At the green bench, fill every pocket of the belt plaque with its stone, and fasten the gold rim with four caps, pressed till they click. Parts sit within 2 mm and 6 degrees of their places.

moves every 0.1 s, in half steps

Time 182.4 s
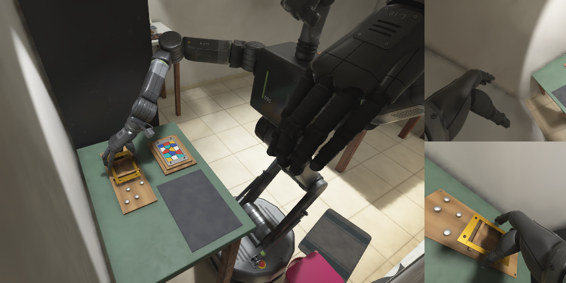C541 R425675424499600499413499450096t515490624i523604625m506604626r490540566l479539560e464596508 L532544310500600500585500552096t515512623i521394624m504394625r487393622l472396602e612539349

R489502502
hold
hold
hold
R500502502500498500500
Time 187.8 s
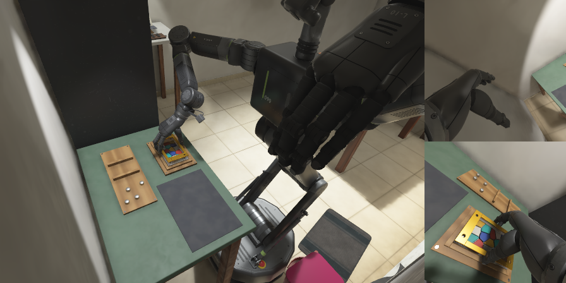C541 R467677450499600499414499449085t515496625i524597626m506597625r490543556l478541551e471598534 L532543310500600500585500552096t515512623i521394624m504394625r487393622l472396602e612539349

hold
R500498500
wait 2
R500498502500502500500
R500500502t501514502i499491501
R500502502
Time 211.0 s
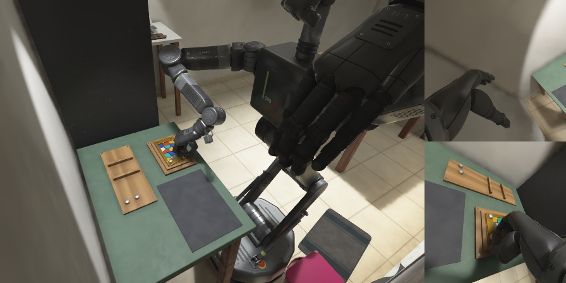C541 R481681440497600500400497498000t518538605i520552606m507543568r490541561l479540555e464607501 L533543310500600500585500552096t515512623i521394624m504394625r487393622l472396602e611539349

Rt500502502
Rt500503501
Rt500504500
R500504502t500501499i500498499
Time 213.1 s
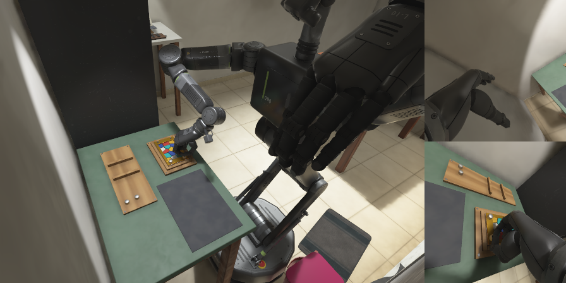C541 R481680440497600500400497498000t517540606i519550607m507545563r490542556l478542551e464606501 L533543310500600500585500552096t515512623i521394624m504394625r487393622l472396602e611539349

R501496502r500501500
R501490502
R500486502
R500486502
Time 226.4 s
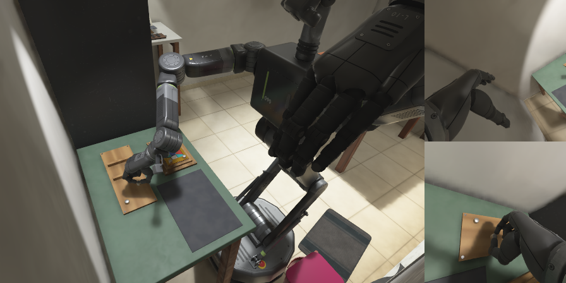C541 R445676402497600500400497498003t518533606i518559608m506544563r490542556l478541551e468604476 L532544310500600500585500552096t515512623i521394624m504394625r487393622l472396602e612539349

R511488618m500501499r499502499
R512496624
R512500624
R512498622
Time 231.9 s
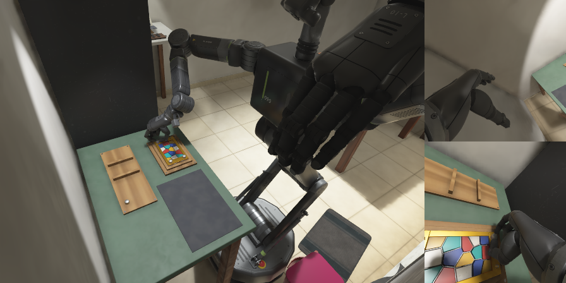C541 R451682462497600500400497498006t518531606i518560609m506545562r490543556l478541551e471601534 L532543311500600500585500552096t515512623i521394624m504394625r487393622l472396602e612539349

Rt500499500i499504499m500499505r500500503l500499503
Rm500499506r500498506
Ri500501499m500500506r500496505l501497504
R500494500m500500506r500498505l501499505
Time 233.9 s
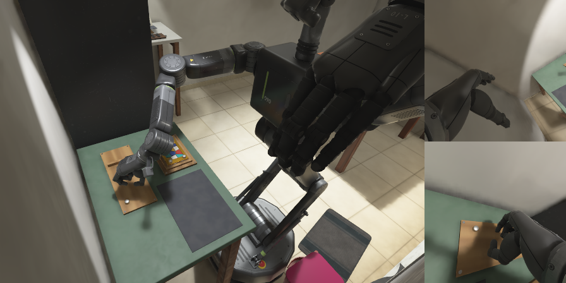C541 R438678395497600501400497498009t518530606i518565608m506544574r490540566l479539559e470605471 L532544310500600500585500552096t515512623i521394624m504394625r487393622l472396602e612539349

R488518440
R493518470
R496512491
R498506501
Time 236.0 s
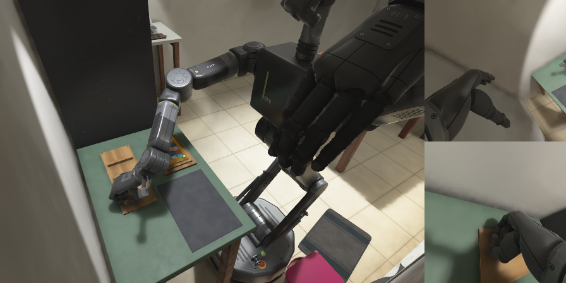C541 R436686385497600500400497498003t518534607i518560608m506544574r490540566l479539559e476612460 L532543310500600500585500552096t515512623i521394624m504394625r487393622l472396602e612539349

Rt500499498i500497498m500500499l500500499
Rt501503497i501496497m500500497r500500497l501500497
Rt500507497i501493497
Rm500500497r500500497
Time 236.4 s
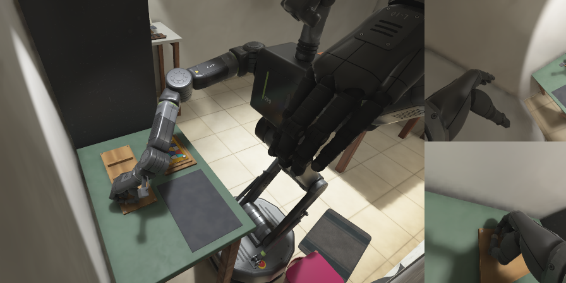C541 R436686385497600500400497498003t518533606i518559607m506544572r490540563l479539557e476612460 L532544310500600500585500552096t515512623i521394624m504394625r487393622l472396602e612539349

Rm500500497r500500497l501500498
Rm500500497l500500498
Rm500500497r500500497l500500498
Rm500500497r500500497l500500498
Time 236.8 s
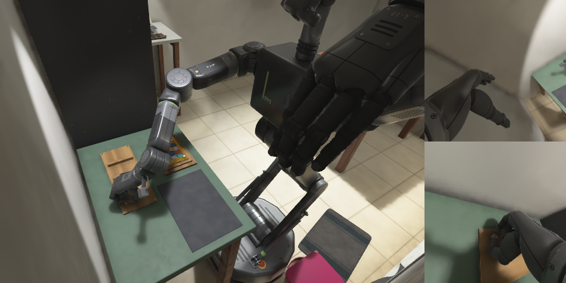C541 R436686385497600500400497498003t518533606i518559608m506544569r490540561l479539555e476612460 L532543310500600500585500552096t515512623i521394624m504394625r487393622l472396602e612539349

hold
R501488504m500500497r500501497l500501498
R501476504
R503462515m500500497
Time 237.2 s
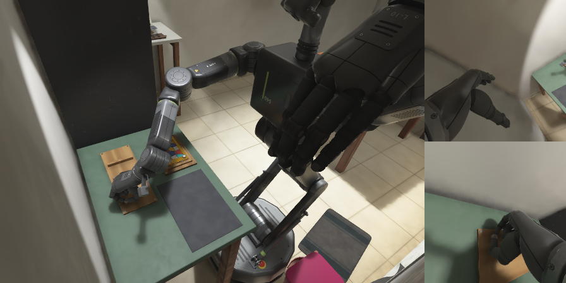C541 R436684386497600500400497498003t518533606i518559608m506544565r490541557l479540552e476610461 L532544310500600500585500552096t515512623i521394624m504394625r487393622l472396602e611539349

R511458531m500501498r500501499l500501499
R520458562
R530468591
R535480615m500500499r499501499l500501499
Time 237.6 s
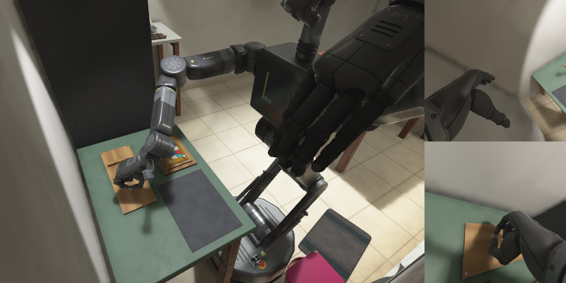C541 R439677394496600500400496498003t518533606i518559608m506545563r490541557l478541552e469603473 L532544310500600500585500552096t515512623i521394624m504394625r487393622l472396602e612539349

R539492622
R540498627
R541500625
R540500627
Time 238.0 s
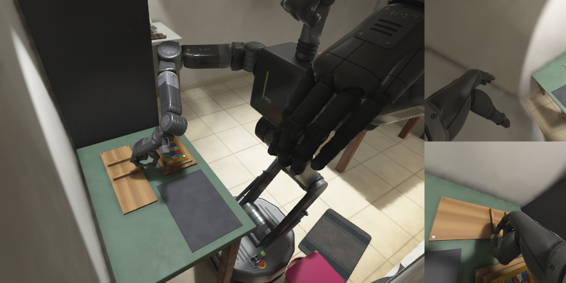C541 R447676418496600499400496498003t518533606i518559608m506545563r490542556l478542551e464600496 L532543310500600500585500552096t515512623i521394624m504394625r487393622l472396602e611539349

R542500627
R540498627
R540500627
R541502625
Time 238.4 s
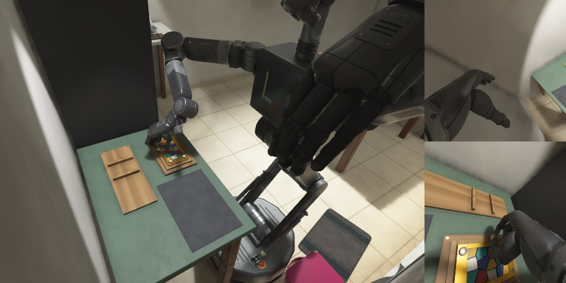C541 R456675447496600499400496498003t518533606i518559608m506545563r490542556l478542551e466599520 L532543310500600500585500552096t515512623i521394624m504394625r487393622l472396602e611539349

R538506618
R532508598
R525510570
R513510540
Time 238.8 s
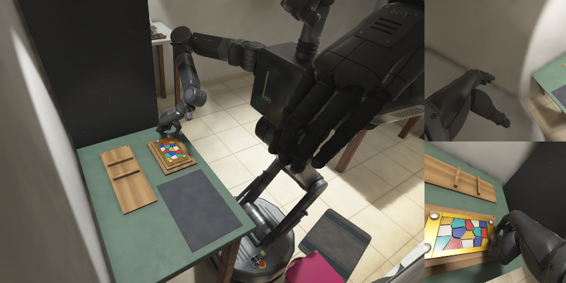C541 R463677467497600499400497498003t518533606i518559608m506545563r490542556l478542551e474600540 L533543311500600500585500552096t515512623i521394624m504394625r487393622l472396602e611539349

R505508515
R500504502
hold
hold
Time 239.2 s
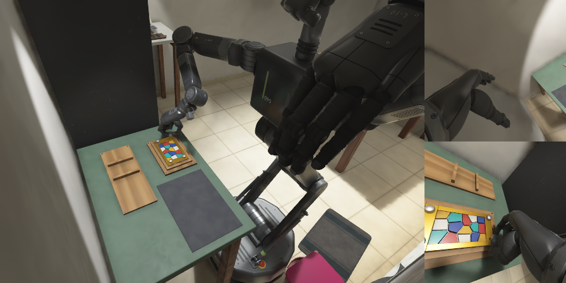C541 R463678469497600500400497498003t518533606i518559608m506545563r490542556l478542551e475601541 L532543310500600500585500552096t515512623i521394624m504394625r487393622l472396602e611539349

hold
R501500502
R501504502
R500508500
R500510500
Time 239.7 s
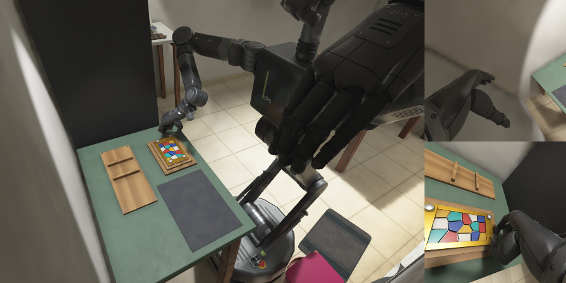C541 R464679469497600500400497498003t518533606i518559608m506545563r490542556l478542551e475601541 L533543311500600500585500552096t515512623i521394624m504394625r487393622l472396602e611539349

R500508500
R500506500
R500506500
hold
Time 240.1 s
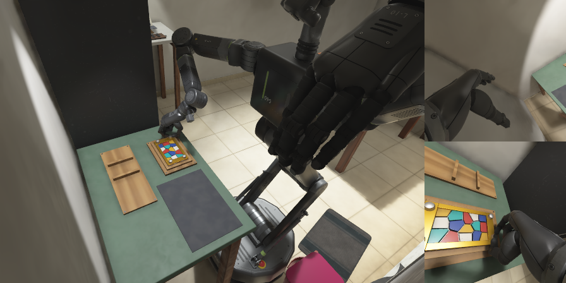C541 R463681469497600500400497498003t518533606i518559608m506545563r490542556l478542551e474602541 L533543310500600500585500552096t515512623i521394624m504394625r487393622l472396602e611539349

hold
hold
R500502502t501510495i503488493m500500501r500501501l501500501
R500506502t502516491i504483489
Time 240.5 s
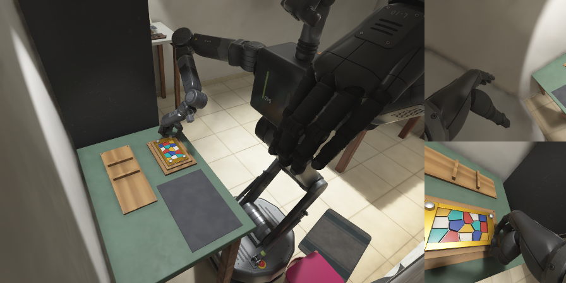C541 R463681469497600500400497498003t518533606i519559608m506545563r490542556l478542551e474602541 L533543310500600500585500552096t515512623i521394624m504394625r487393622l472396602e611539349

R500512502t502517490i503483488r500501500
R502518500t502519490i501482488
R501522502m500500499l500500499
R501526502t503519490i504482489
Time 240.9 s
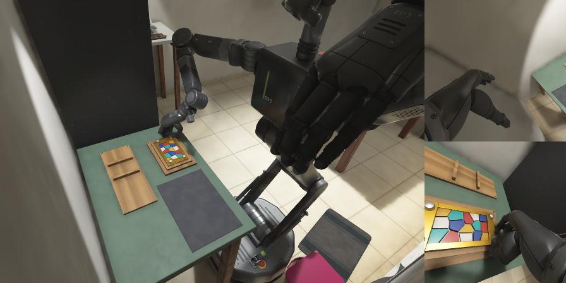C541 R463682469496600499400496498003t517533606i519559608m506545563r490543556l478542552e474602540 L533543311500600500585500552096t515512623i521394624m504394625r487393622l472396602e611539349

R500526502i503482489
hold
R500506502
R500500502e499492498
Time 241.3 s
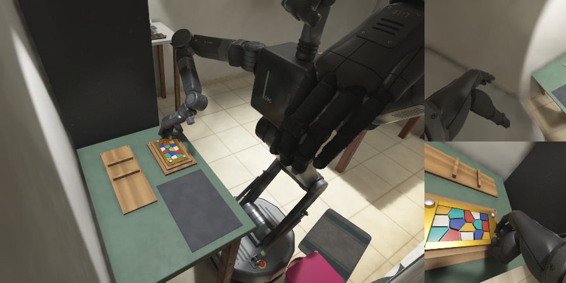C541 R464684469496600500400496498002t518535605i519558607m506545562r490543556l478542551e474603540 L533543311500600500585500552096t515512623i521394624m504394625r487393622l472396602e611539349

R500494502
R500488502
R500486502
R500486500
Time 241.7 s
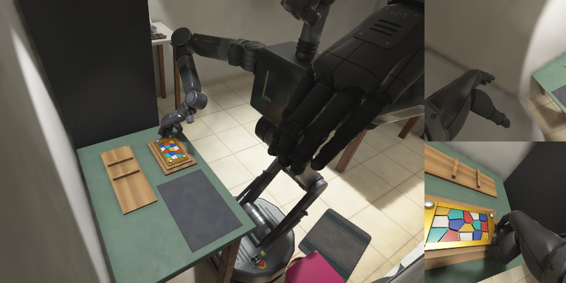C541 R463682469497600500400497498001t518535605i519559608m506545562r490543556l478542551e474601540 L532543310500600500585500552096t515512623i521394624m504394625r487393622l472396602e612539349

Rt501516492i503481488
R500494500
hold
R500498500
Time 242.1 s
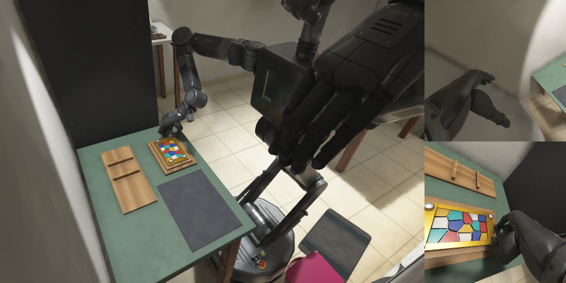C541 R463681469497600500400497498001t517535605i519558609m506545562r490543556l478542551e474601541 L533543311500600500585500552096t515512623i521394624m504394625r487393622l472396602e612539349

hold
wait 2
R500496500
R500492500
hold
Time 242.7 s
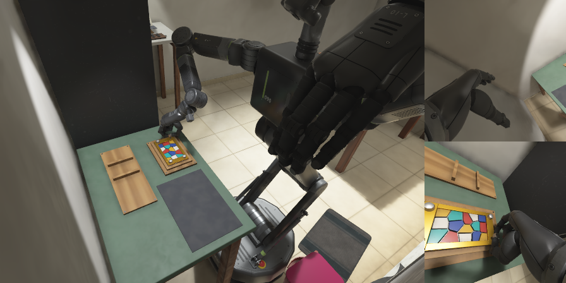C541 R463680469497600500400497498001t517535605i519558609m506545562r490543556l478542551e474601541 L533543311500600500585500552096t515512623i521394624m504394625r487393622l472396602e612539349

hold
R500502500
R500504500
R502506500i504481486
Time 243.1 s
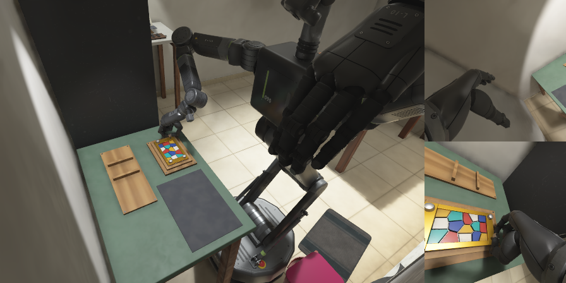C541 R463681469497600500400497498001t517535605i519558609m506545562r490543556l478542551e474601540 L533543311500600500585500552096t515512623i521394624m504394625r487393622l472396602e612539349

R501504502
hold
R500500500
hold
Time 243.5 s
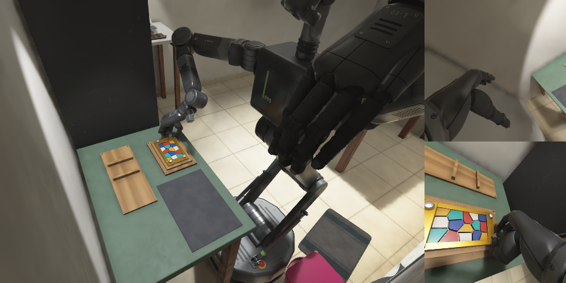C541 R464681469497600500400497498001t517535605i518558608m506545562r490543556l478542551e474601540 L533543311500600500585500552096t515512623i521394624m504394625r487393622l472396602e612539349

hold
hold
R500502500
R500506500
R500512502
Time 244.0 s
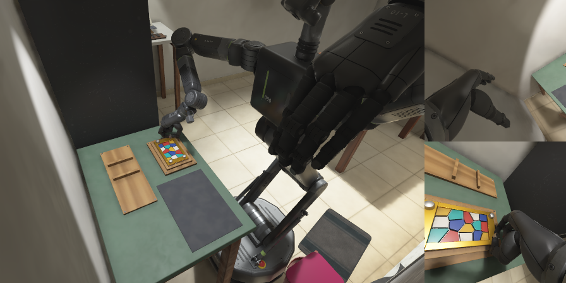C541 R463682469497600500400497498001t517535605i518558608m506545562r490543556l478542551e474602540 L533543311500600500585500552096t515512623i521394624m504394625r487393622l472396602e612539349

R501514502
R501514502t503515493
R500514502
R500514502
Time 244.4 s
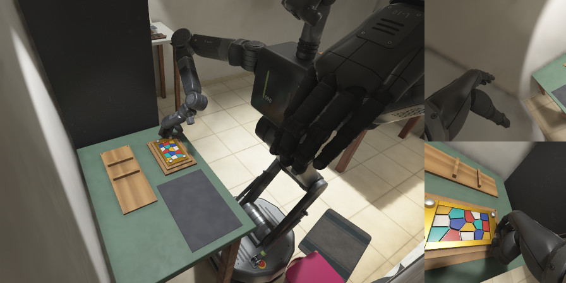C541 R464684469496600500400496498001t517535605i519557606m506545562r490543556l478542551e474603539 L533543311500600500585500552096t515512623i521394624m504394625r487393622l472396602e612538349

Ri504483489
R500508502
R500502502
R500494502
